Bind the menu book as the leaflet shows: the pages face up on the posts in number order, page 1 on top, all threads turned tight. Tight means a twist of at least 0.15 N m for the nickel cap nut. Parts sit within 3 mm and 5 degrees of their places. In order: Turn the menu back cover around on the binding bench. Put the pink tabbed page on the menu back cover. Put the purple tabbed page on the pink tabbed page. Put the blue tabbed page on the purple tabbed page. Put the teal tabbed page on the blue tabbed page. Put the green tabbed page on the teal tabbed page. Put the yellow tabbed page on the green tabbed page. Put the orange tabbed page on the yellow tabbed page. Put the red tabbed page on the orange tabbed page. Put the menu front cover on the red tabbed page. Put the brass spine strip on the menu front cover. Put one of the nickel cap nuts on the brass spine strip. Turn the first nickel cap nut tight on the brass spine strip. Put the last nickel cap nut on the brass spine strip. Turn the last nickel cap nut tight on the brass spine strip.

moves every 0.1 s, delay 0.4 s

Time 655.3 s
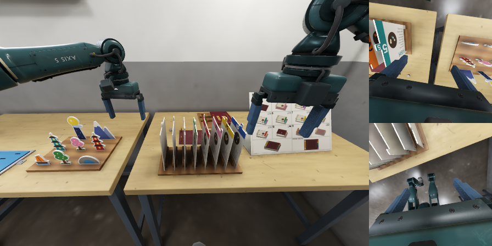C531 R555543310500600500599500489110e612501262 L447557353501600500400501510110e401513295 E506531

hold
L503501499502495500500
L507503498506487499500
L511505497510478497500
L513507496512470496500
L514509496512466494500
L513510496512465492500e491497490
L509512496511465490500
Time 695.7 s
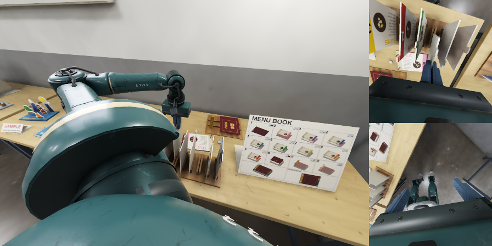C541 R599540235500600500551500414110e595498161 L494596362500600499403500525002e425539339 E559540

L512505525487467490500
L510508516481462490500
L509510511476461491500
L507511508472461493500
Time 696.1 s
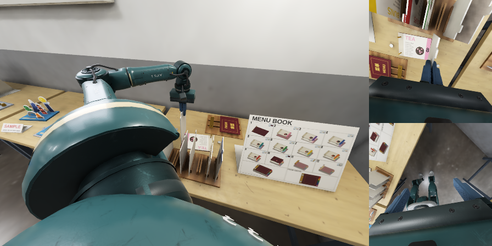C541 R599540235500600500551500414110e595498161 L500595382503600496401504513002e435541347 E559540

L506511506469461494500
L504512503466462495500
L503512502464464496500
L503512501463465497500
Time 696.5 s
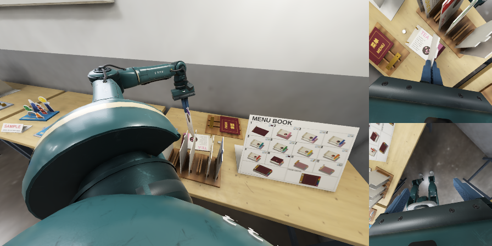C541 R599540235500600500551500414110e595498161 L504598389526593474411512456002e440542350 E559540

L503513500463466497500
L502514499462467498500
L502516499462468499500
L502519498462469500500
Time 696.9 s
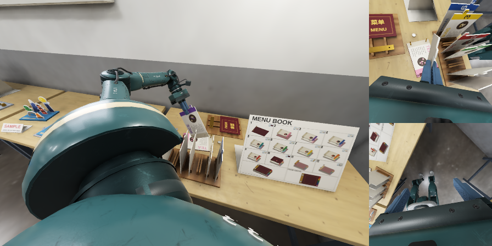C541 R599540235500600500551501414110e595498161 L506603390553571453449482416002e446545352 E559540

L501522496461470501500
L501527494460470501500e500510498
L501531491461471501500
L501533491466474501500
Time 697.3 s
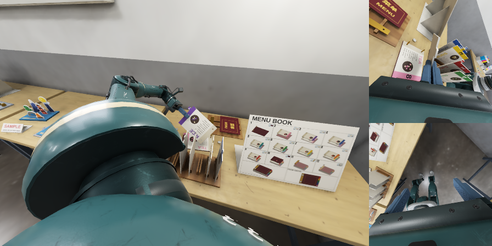C541 R599540235500600500551501414110e595498161 L506610390578542453489436424002e448551352 E559540

L500534490472479502500
L500528492482487501500
L500518496491494500500
L501508499
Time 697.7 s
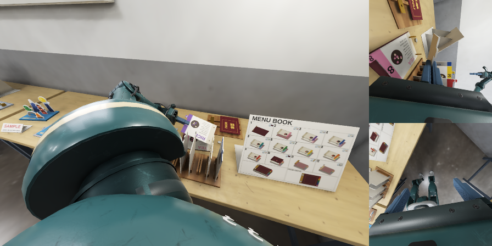C541 R599540235500600500551500414110e595498161 L507622387594521473514405473002e447556351 E559540

hold
L500500500
hold
hold
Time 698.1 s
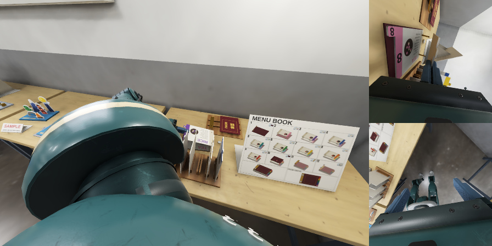C541 R599540235500600500551500414110e595498161 L507632384597517485517401498002e449561351 E559540

L501501500
L501503500
L501504500500499500500
L500504500
L500504500
L500504500
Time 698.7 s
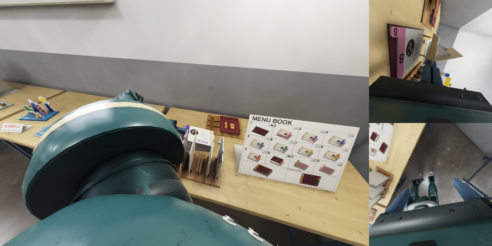C541 R599540235500600500551500414110e595498161 L507633385597517485517401498002e449562351 E559540

L500506500
L500507500
L500506500
L500506499
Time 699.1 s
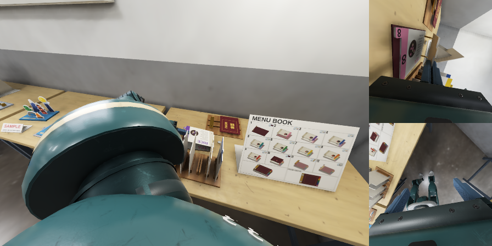C541 R599540235500600500551500414110e595498161 L507635385597517486517402498002e450563351 E559540

hold
L500501500
hold
hold
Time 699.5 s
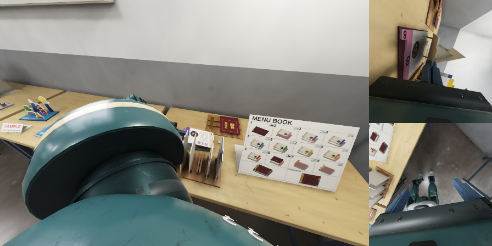C541 R599540235500600500551500414110e595498161 L507637385598517486517401498002e452566350 E559540

L500500500501500501510
L500500500501500501513
L499501501501500504500
L497502501501500509511
L495505501502500514500
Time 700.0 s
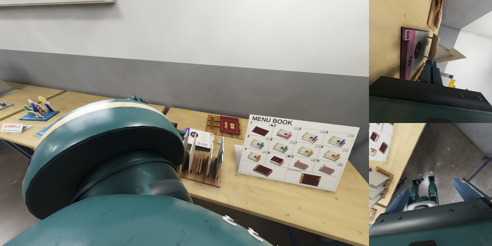C541 R599540235500600500551500414110e595498161 L507638384597517486517402498002e452566350 E559540

L495507501503500518505
L495508501503500519500
L493508501502500518503
L489507501502500515500
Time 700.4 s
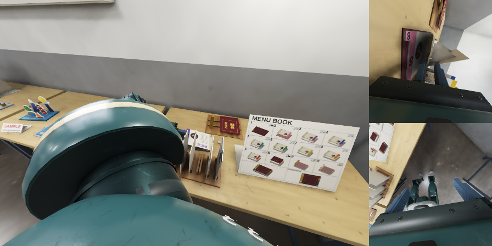C541 R599540235500600500551500414110e595498161 L506639385595527487527404496022e449561351 E559540

L485504502502500511500
L482498503501501506500
L483491503501502502500
L497482500506509499500
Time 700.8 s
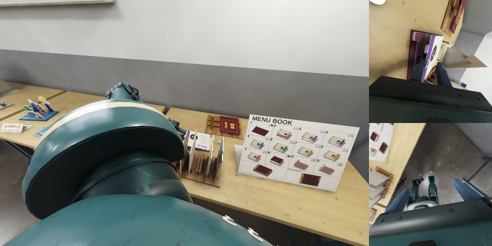C541 R599540235500600500551500414110e595498161 L504642385586549488548413493030e445554351 E559540

L514474496513518497500
L531469491521528497500
L542466488528536496497
L544462486531541496500
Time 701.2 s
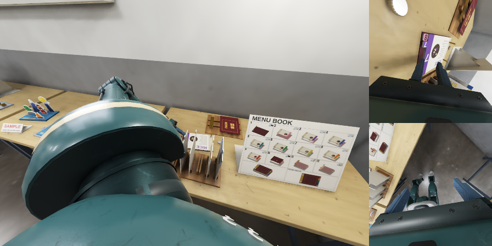C541 R599540235500600500551500414110e595498161 L497640386580558488557419489030e440548350 E559540

L538460485532542497500
L530458483532541499500
L524456480532541500500
L519455478531540500500
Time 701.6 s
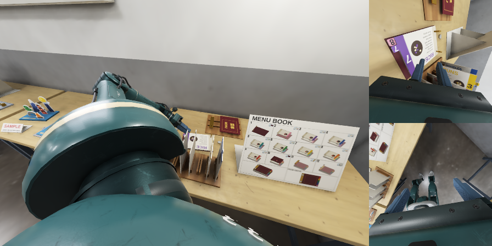C541 R599540235500600500551500414110e595498161 L511627382574561473537428441027e439545349 E559540

L514457476530540501500
L510461473529539503497
L508465471527539504500
L508472470526539506500
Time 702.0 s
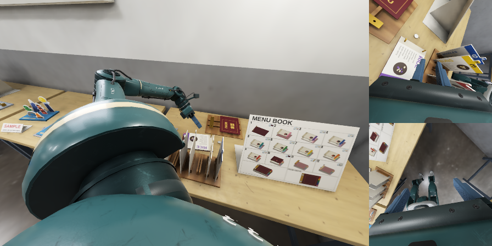C541 R599540235500600500551500414110e595498161 L524608374555576465487466407027e439542349 E559540

L509480469524539507500
L511490467522540508500e528502513
Re499499500 L514499465519541509500e535501513
L517508462516542508500
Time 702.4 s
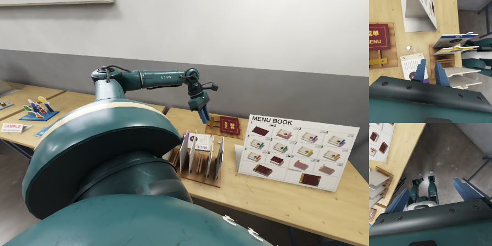C541 R599540235500600500551500414110e595498161 L528592363533591474436501423024e442542351 E559540

L519515459512542508500
L517518461508536507500
L513517467504528505500
L506511481501516502500
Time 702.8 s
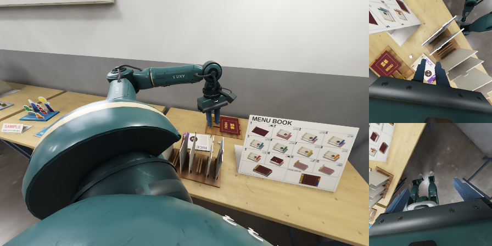C541 R599540235500600500551500414110e595497161 L533589348511599492403508475024e456543356 E559540

hold
L500500499500500500500
hold
hold
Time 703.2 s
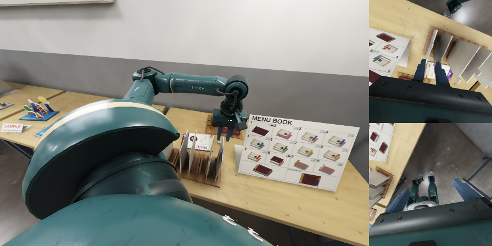C541 R599540235500600500551500414110e595497161 L540596333500600500403500524024e470546358 E559540

hold
hold
L500508500
L501517499499500500495
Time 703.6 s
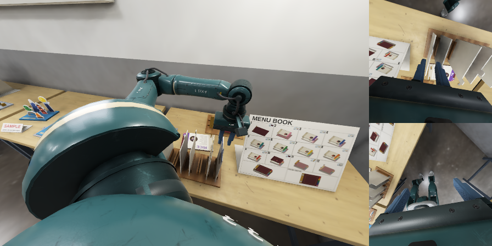C541 R599540235500600500551500414110e595497161 L540596332500600500403500526024e471546358 E559540

L501523498
L501524499500500500492
L500522499
L500517500
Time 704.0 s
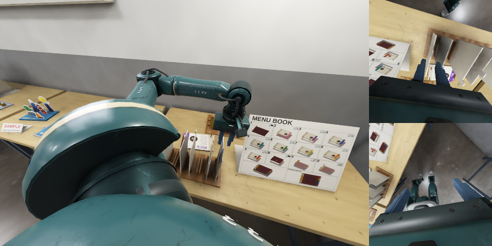C541 R599540235500600500551500414110e595497161 L540599332500600500403500525022e471547358 E559540

L500510500
hold
hold
L500500500500500500485
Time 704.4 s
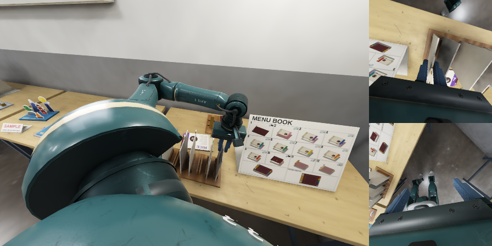C541 R599540235500600500551500414110e595497161 L540608332500600500403500525014e471550358 E559540

hold
L500500500
hold
hold
